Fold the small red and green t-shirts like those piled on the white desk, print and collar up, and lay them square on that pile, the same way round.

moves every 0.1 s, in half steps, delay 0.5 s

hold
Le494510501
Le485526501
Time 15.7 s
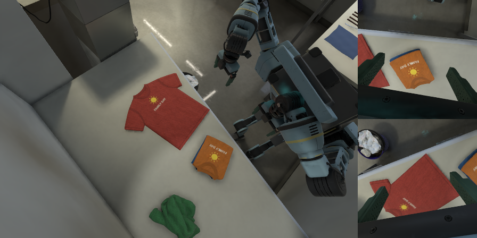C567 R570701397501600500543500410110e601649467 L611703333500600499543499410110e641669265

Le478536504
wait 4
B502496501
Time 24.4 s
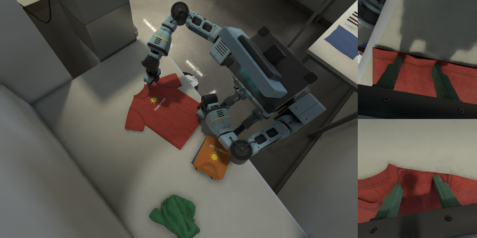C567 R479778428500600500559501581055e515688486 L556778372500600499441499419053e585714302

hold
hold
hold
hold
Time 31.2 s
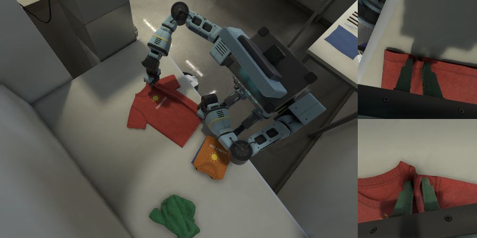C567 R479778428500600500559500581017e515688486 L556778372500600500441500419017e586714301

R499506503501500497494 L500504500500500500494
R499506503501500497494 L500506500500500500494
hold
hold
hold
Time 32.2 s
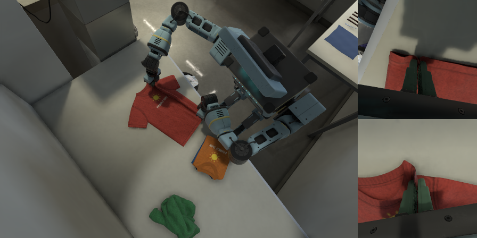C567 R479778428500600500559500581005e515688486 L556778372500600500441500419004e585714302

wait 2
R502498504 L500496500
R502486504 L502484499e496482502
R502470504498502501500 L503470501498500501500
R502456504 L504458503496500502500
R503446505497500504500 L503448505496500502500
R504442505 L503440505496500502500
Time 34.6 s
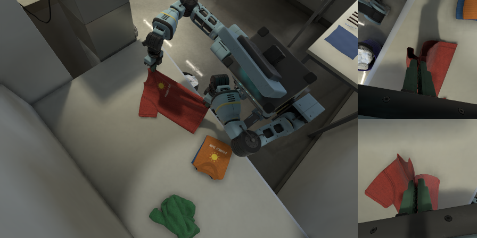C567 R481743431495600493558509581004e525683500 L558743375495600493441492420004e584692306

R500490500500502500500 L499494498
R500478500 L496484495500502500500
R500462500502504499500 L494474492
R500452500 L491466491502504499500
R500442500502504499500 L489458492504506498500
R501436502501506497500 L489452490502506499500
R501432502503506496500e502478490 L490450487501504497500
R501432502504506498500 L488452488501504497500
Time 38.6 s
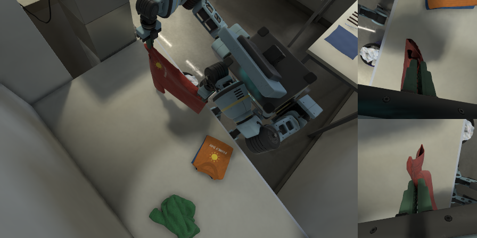C567 R478695428500600500570500571004e526661484 L545706361500600500430500429004e592672303

R472538473 L472524473
R475538474 L474528473e499512494
R475538474499500503500 L475532474498502501500
R475540474 L475532474
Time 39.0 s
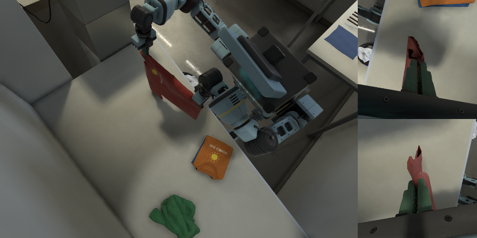C567 R471703422500600500570500571004e522662478 L539710355500600500430500429004e591675302

R475540476 L475534476499500503500
R475540476 L475536474
R475538474499500503500 L475534474
R475538474 L475534474498500501500
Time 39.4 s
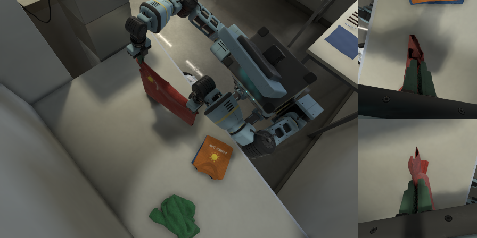C567 R466710417500600500570500571004e519665471 L534715349500600500430500429004e590678301

R475538476498500501500 L475534476
R475540476498502501500 L475534476
R475540474499502503500 L475534474499500503500
R475540474499500503500 L475536474e496514500
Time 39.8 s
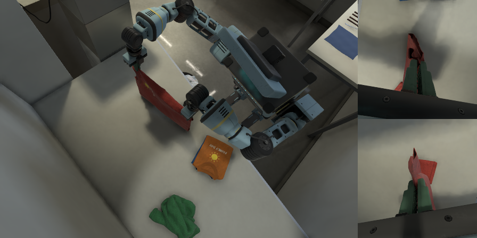C567 R461719411499600499570501571004e515668465 L528723344499600499430498429004e589683300

R475540474 L475534474e495514503
R475540474498500501500 L473534475498502501500e492518506
R475538476e487536468 L475536476496502502500e493518503
R476536478499500503500 L476532478e497518504
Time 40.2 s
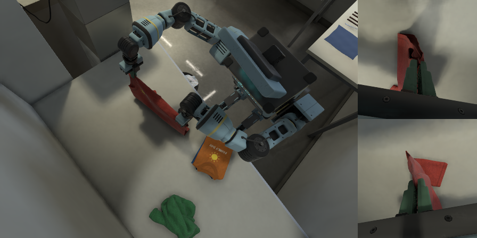C567 R455728406498600498571502571004e512672458 L523730338498600498430498429004e588688300

R480534481 L479526479
R482528482498500501500 L482524482
R485522483e491536482 L484520485499500503500
R488518488e493538490 L488516488
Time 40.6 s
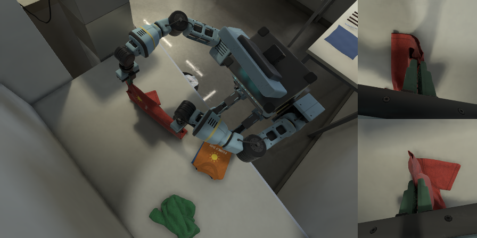C567 R449737399498600497570504571004e509679450 L516739332497600497429496429004e587692301

R492512497e496524495 L493508494
L499504498
hold
hold
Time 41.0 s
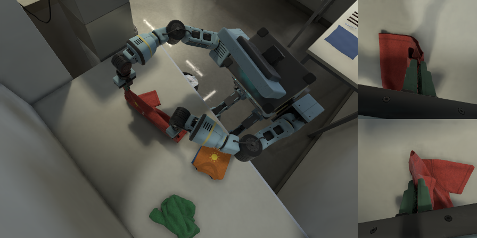C567 R445743395497600496570505571004e507686444 L513744328497600496429495429004e585695302

hold
hold
hold
R498500496497502504500 L500500500498500501500
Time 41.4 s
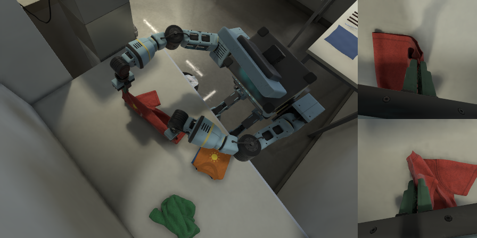C567 R444745394497600496570505571004e507689444 L511746327496600496429494429004e585695302

R494502492494502507500 L496502497495500504500
R487502486491500509500 L493502494491500509500
R480504481488500512500 L492502493486500513500
R477504480485500516500 L492502493485500516500
R479504479485500516500 L492502493485500516500
R478502477485500514500 L492502493485500516500
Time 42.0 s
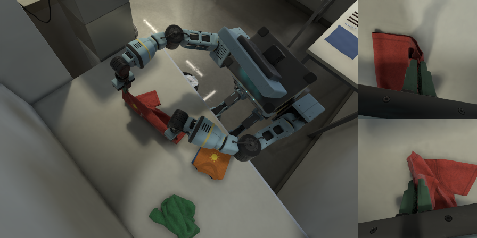C567 R443745394494600494571508570004e506689445 L511746327495600495430492429004e585695302

R479502479485500514500 L492504493487502515500
R484502485488500512500 L492502493490500511500
R490500489493500508500 L496500495492500506500
hold
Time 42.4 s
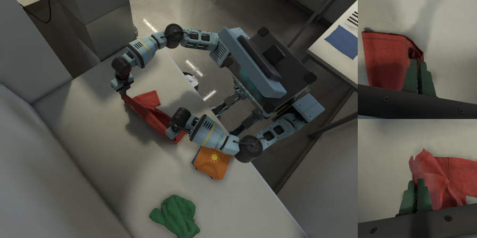C567 R439746390485598486569520569004e506689447 L510746325486598485431480430004e587694300

R497500499
hold
hold
hold
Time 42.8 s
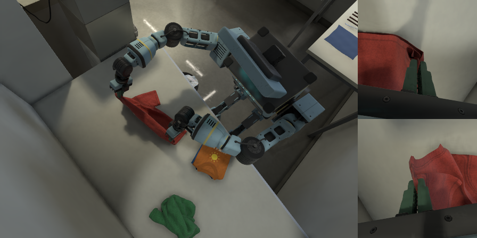C567 R435746386476594476567534567004e506690449 L508747324476594476433466433004e588693299

hold
hold
hold
hold
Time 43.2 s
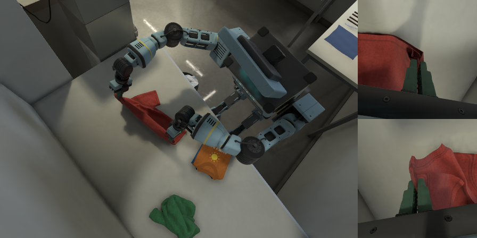C567 R435746385476594476567534566004e506690449 L508747324476594476433466434004e588693299

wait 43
R504496505498500501500 L505498506
R511492508 L512496512499500503500
R514490515499500503500 L518492518e505484496
R518488518499500503500 L521490521498500501500
R520488519496500502500 L525490526498500501500
R522490523496500502500 L529492528497500504500
R525492524495500504500 L529494528495500504500
R527498525494500505500 L529500528495500504500
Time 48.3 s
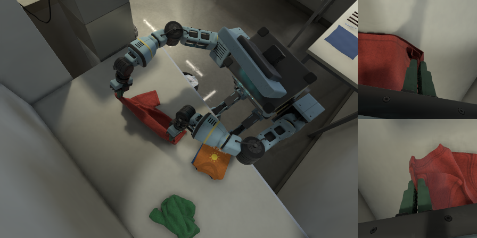C567 R437745387476594475566535566004e506689454 L510746325475594475434465434004e588692298

R525506526494500505500 L529506528494500505500
R524512528493500508500 L529510528493500508500
R526516527491500509500 L529512528491500509500e498494505
R529518528491500509500 L529514528491500509500e496488511
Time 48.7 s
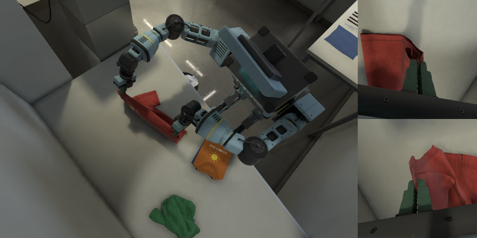C567 R441743391474593473566537566004e508686464 L515744331473593473435462434004e589689297

R529520528491498509500 L528516527493500508500e494492512
R525518526491498509500 L528518527493500508500e494500510
R525520524491500509500 L525520526491500509500
R525526524491500509500 L525524524491500509500
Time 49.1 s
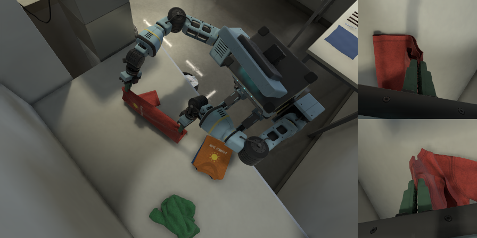C567 R447745397469590469564544563004e511687477 L521746337469590469437456436004e589688298

R523526525491500509500 L525526524491500509500
R523530525491500509500 L524528522491500509500
R522530523491500509500 L522530523491500509500
R521530521491500509500 L522530523491500509500
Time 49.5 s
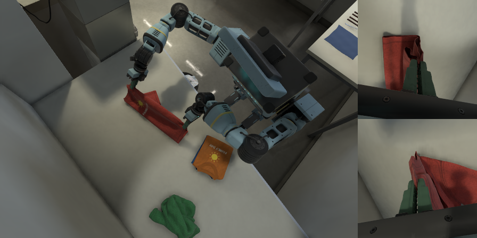C567 R453749403463585463560553560004e516691489 L528750343463585463440448440004e587688300

R521532521491500509500 L521532521491500509500
R520532519493500508500 L520532519493500508500
R518534518494500507500 L519534517494500505500
R516534515496500506500 L516534515495500504500e487516528
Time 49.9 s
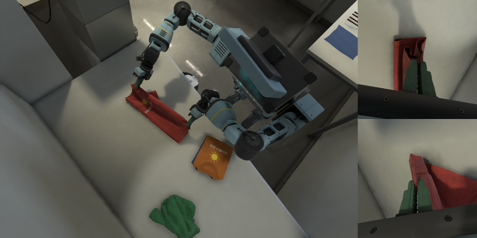C567 R458755409457580457556561556004e521696498 L533755348457580457444440444004e584690305

R515534513495500504500 L513532514497500504500
R510528511 L512528512497500504500
R509524509498500501500 L511524508
R508518507499498503500 L507518506498500501500
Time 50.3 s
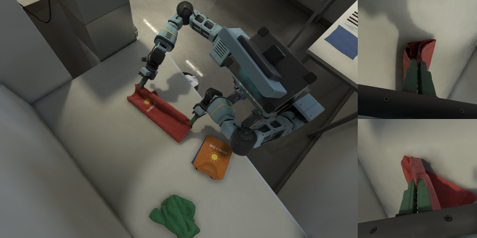C567 R463763413452573452552568552004e526701504 L537763353452573452448432448004e581695311

R504510505 L504510503
R501504502
hold
hold
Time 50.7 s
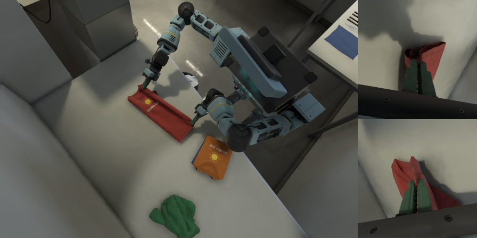C567 R465769416451571450551570550004e527703506 L540769356450571451450430449004e579698315

hold
hold
hold
hold
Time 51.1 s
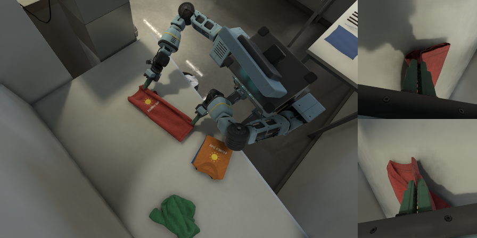C567 R466771416450571450550571551004e528704507 L540771357450571450450430450004e579699316

R501500502 L503502501498500501500
R505502506498502501500 L504502505
R512504512496502502500 L509506509499500503500
R516506515497500504500 L512508512497500504500
R517506516 L513508514
R517506516496500502500 L512506512
R512504512 L509506509499500503500
R508504507 L507504506
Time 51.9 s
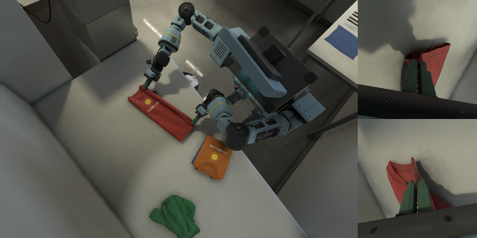C567 R467771417450570450550571550004e529704508 L541771357450570450450429450004e578700317

R504502505
hold
hold
hold
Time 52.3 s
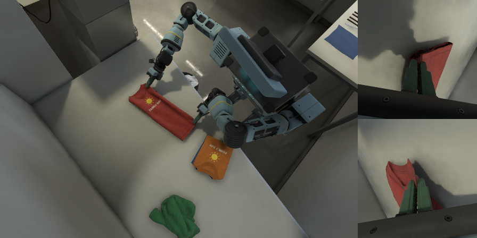C567 R471772421449568448549573548004e533706512 L544773360448569449451427451003e577702320

hold
hold
hold
hold
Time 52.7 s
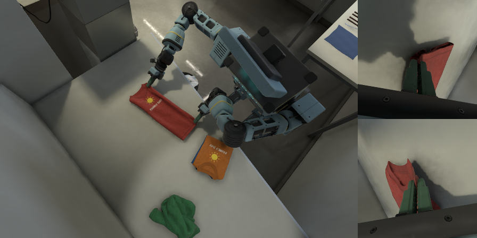C567 R471773421449568448549573548004e534706513 L544774360448568449452427451003e577702320

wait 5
R501498502501500502510 L501498502500500500510
R501496502501500502518 L501496502500500500518
R501496502 L501496502
R504496503 L504496503
R508494507 L509494509
R513492514 L513492514
R518490520 L518488520e496508511
R525484524 L525484524e497522508
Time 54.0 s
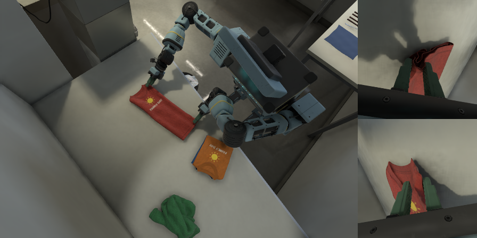C567 R471772422448568448548573548022e534706513 L545773361448568449452427451021e577702320

R526474527505500496500 L527476525503498496500e498516505
R523468525506500490503 L524468522507500492503
R514474511506502490500 L509472514506502490500e502484495
R502482499505506491503 L494480501505504491503e504468489
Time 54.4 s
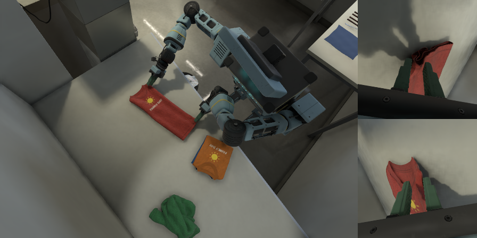C567 R474770424448568448548573548022e539708516 L547771363448568449452427452021e576703322

R497484493505508487500 L484482494506506488500e507458486
R498480490507512481505 L480480494507508483505e510456475
R497474488508514479500 L477474493510508480500e514460469
R497472488509516476505e478480486 L474470492512510479505e516476464
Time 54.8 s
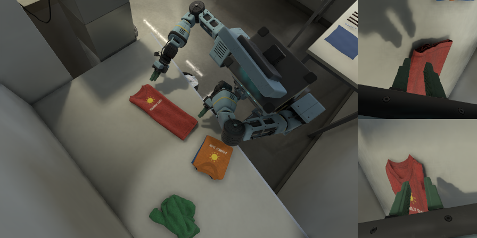C567 R479764429452573452553568551028e545710521 L552765368452573452447432449027e576703322

R498472487509516473500e459474469 L473468491512510479500e517488461
R500468487509518473504e459470464 L472466489512512479504e516490464
R503466488509520478500e463472469 L472466489511514481500
R509468491508522480503e469480473 L474468488507514483503
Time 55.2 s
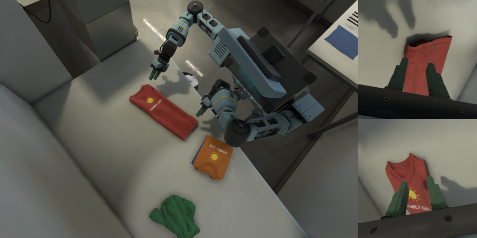C567 R478759427459582460566557549038e539707517 L547760367459582460436443448037e579694317

R514468493507524483500 L474468488507514486500
R519468493507526483503 L474468488507516488503
R518468491507526483500 L476468487508516489500
R521468492507526486503 L475468485506516490503
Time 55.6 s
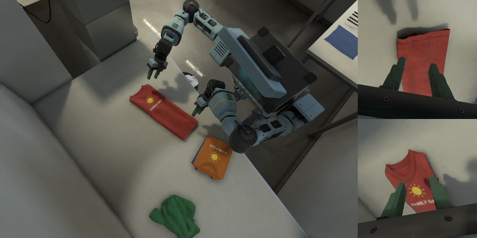C567 R479753425469590470580542543042e531702510 L542753365469590470425457450041e582691309

R522468494507526486500 L473468486506518488500
R522468494507526483503 L475468485506518488503
R521468492507528483500 L475466485506516490500
R523466492507528486503 L475468485506516490503
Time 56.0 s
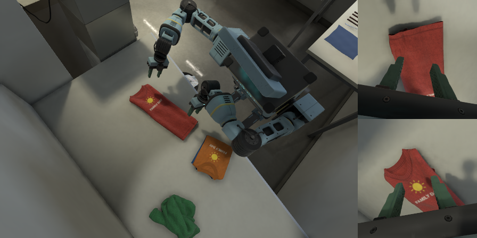C567 R483746423476595481592528529048e526697505 L537746362475595479416468457047e584690305

R521468492507526486500 L478470486506516488500
R521470492507524483500 L479470488506516488500
R519474493506524484500 L479472488506514490500
R517476494506520488503 L481476489506512493503
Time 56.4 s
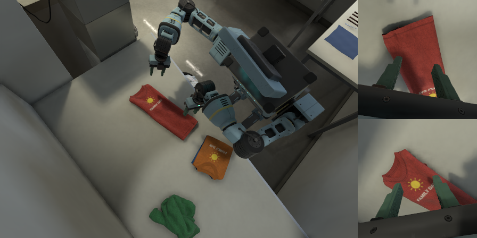C567 R488738422486599491599515507057e523692499 L530738358482598488407479468056e586689303

R514480496505514491500 L485482492504510494500
R510484498504510494500 L488484494502506495500
R505492497 L494490496501504497500
R502498499499502498500
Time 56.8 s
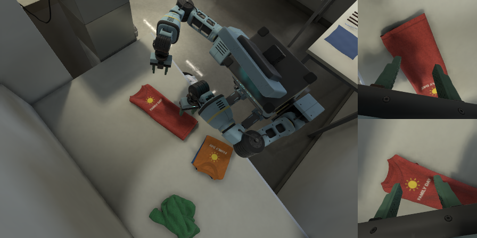C567 R492732421495600497600504491057e520687494 L526732356489599494403488477056e585688304

hold
R500500500500500500500
Re497508499
B503496495
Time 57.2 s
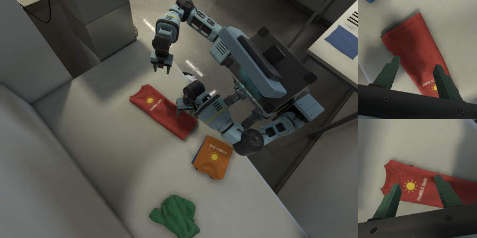C567 R494729420500600500599500483060e519684492 L524729354492600496402492483059e585687306

B508488488
B513480480
B517473475
B519470472
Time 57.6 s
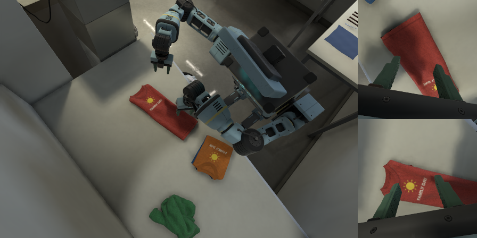C567 R494729420500600500599500483060e519685492 L524729354492600496402492483059e585687306

B519470471
B517474474
B513480480
B508487487
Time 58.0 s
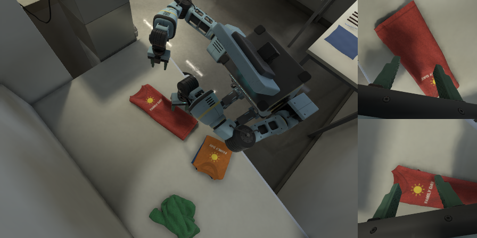C567 R487729431500600500597500478060e515686502 L513729364492600497401492488059e571687313

R504498498
hold
hold
L500500500
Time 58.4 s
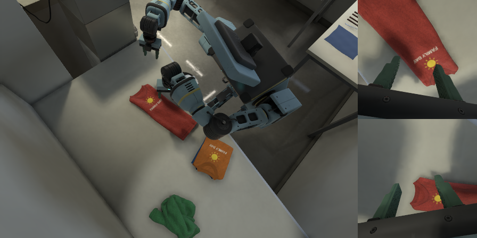C567 R476729450500600500595500470060e511686517 L497729381492600497400492496059e551687324

hold
hold
hold
hold
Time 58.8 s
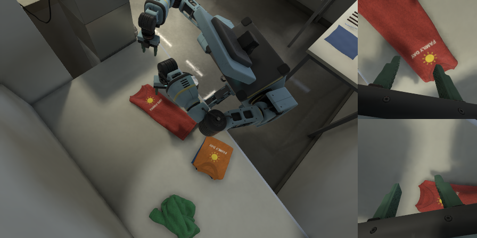C567 R476729451500600500595500469060e511686519 L496729382492600497400492497059e549687326

hold
R499500503
R500500504500502500500
R499498507
R500498509501504502500
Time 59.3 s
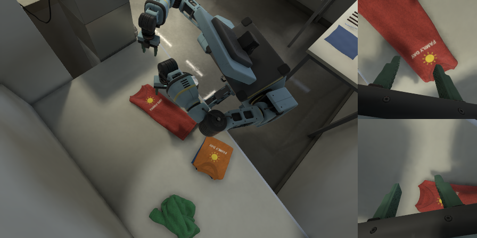C567 R476729451500600500595500469060e511686519 L496729382492600497400492497059e549687326

R499496512501506502500e507494506
R499496516501506502500e511490508
R498496519501506502500e511492508
R499496521501506502500e512496512
